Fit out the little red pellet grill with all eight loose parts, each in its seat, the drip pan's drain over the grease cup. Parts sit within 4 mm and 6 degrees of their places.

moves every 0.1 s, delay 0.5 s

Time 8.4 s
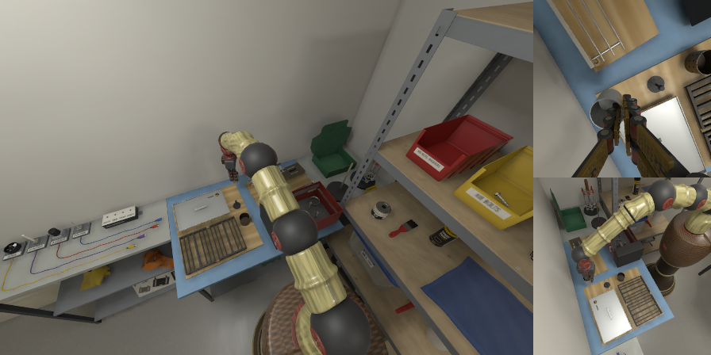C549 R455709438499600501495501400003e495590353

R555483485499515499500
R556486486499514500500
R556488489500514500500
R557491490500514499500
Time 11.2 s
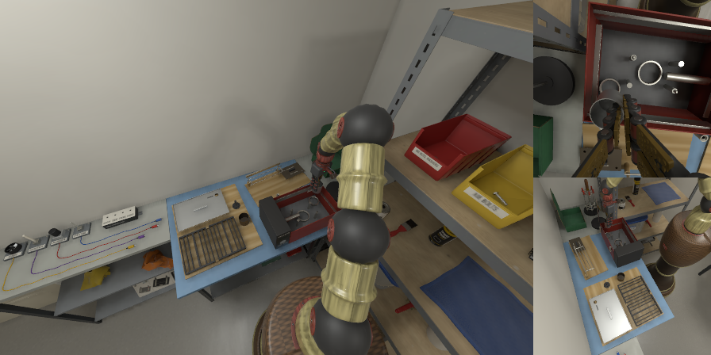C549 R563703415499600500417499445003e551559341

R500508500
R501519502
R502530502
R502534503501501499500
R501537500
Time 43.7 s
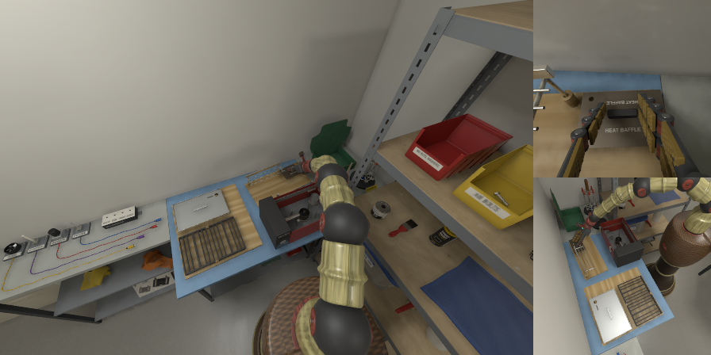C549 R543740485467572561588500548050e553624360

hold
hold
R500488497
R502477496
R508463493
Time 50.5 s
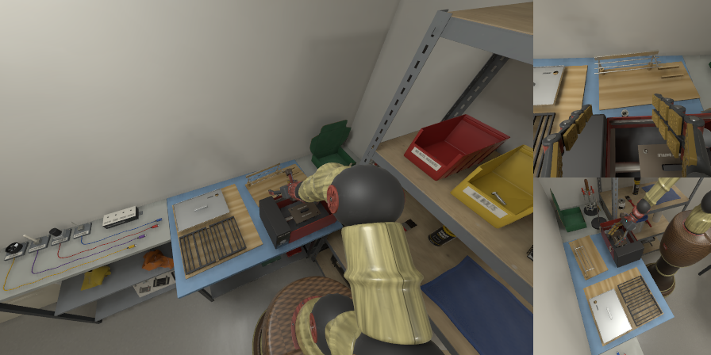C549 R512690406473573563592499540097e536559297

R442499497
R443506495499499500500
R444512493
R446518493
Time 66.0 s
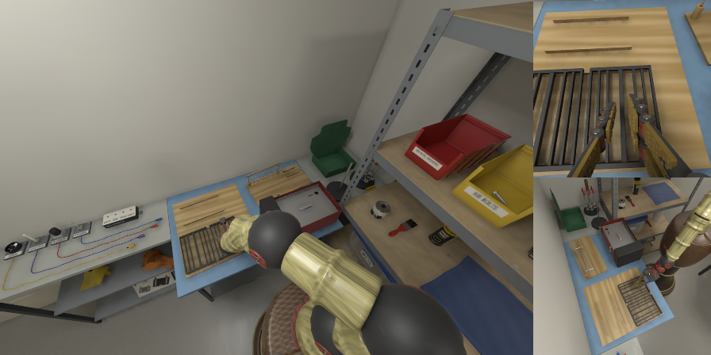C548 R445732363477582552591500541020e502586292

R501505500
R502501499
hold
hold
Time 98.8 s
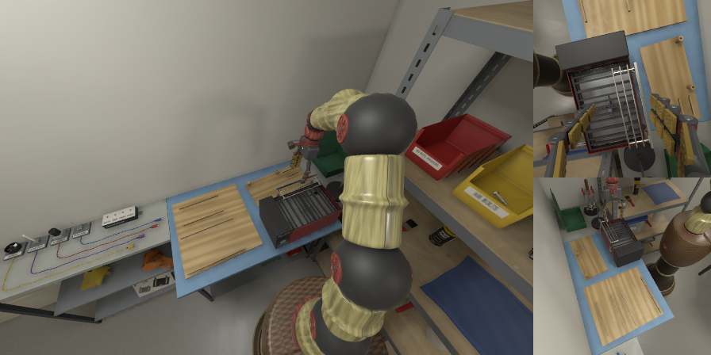C549 R535663405487599497476500597090e540541317

hold
hold
hold
hold
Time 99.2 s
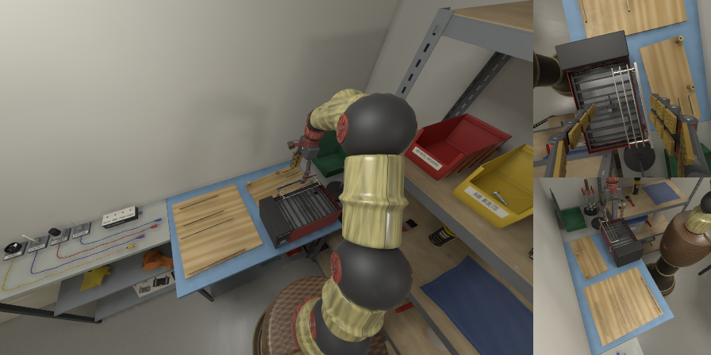C549 R535663405487599497476500597090e540541317

done
